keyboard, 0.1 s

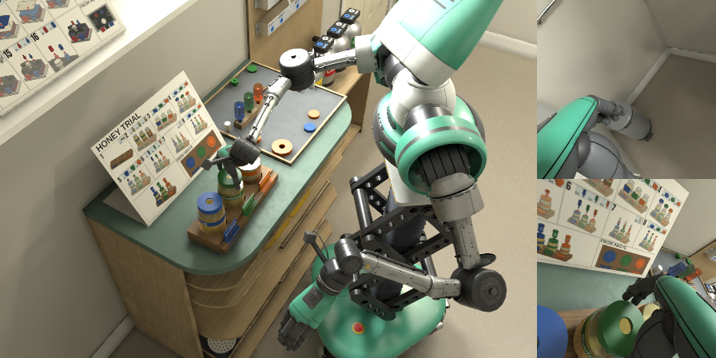R -124 1138 1032, -1 100 0, -43 0 90, 78, tips 6 0 123, 24 92 126, 6 93 125, -10 42 57, -22 41 52. L 71 1113 550, 1 100 -1, 79 0 61, 96, tips 15 12 123, 21 -106 124, 4 -106 125, -12 -107 122, -28 -104 102. Base. Camera 2083, 0 74 67, 100 1 0

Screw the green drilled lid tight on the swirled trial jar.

R> z12 thumb 0 2 0 middle 0 -1 0 ring 0 0 2 little 0 -1 1
